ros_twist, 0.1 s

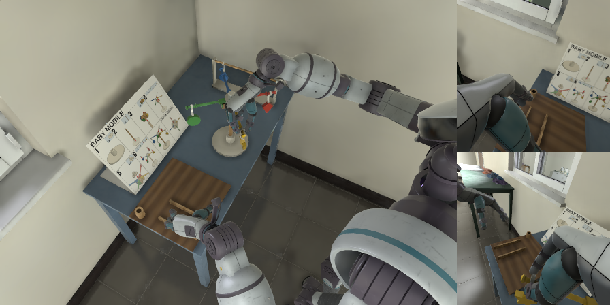R 622 -62 305, -29 19 -94, 54 84 0, 8, tips 21 36 153, 24 73 155, 9 54 85. L 547 262 222, 43 -54 -72, -63 -75 19, 119, tips 21 14 152, 30 -130 154, 6 -130 154. Base. Camera 172 507 1251, 36 -41 -84, -73 -68 2

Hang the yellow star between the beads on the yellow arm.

right_twist: {linear: {x: 0.003, y: -0.002, z: -0.028}, angular: {x: 0.00, y: 0.00, z: 0.00}}
right_gripper: {position: 0.000}
right_thumb: {thumb_x: 0.000, thumb_y: 0.000, thumb_z: 0.000}
right_index: {index_x: 0.000, index_y: 0.000, index_z: 0.000}
right_middle: {middle_x: 0.000, middle_y: 0.000, middle_z: 0.000}
left_twist: {linear: {x: 0.000, y: 0.000, z: 0.000}, angular: {x: 0.00, y: 0.00, z: 0.00}}
left_gripper: {position: 0.119}
left_thumb: {thumb_x: 0.000, thumb_y: 0.000, thumb_z: 0.000}
left_index: {index_x: 0.000, index_y: 0.000, index_z: 0.000}
left_middle: {middle_x: 0.000, middle_y: 0.000, middle_z: 0.000}
cmd_vel: {linear: {x: 0.000, y: 0.000}, angular: {z: 0.00}}
